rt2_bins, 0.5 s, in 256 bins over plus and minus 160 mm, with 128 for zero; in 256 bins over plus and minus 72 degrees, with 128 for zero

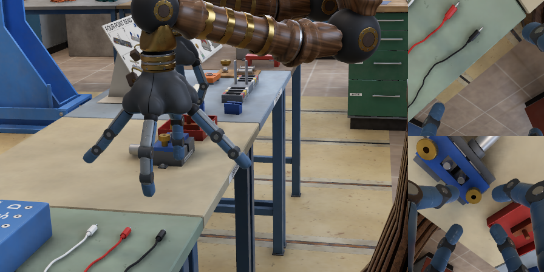R 565 -40 925, 0 0 -100, 4 -100 0, 69, tips 0 -45 179, 43 0 179, 0 44 179, -44 1 179. L 441 500 949, 0 0 -100, -2 -100 0, 162, tips 0 91 179, 144 0 160, 0 -91 179, -146 0 158. Base. Camera 107 1605 1352, 22 -93 -29, -98 -22 -4

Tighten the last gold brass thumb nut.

0 128 32 159 128 128 166 150 128 128 128 128 128 128 128 128 128 128 128 128 128 128 128 128 128 128 44 128 128 128 128 128 128 128 128 128 128 128 128 128 128 128
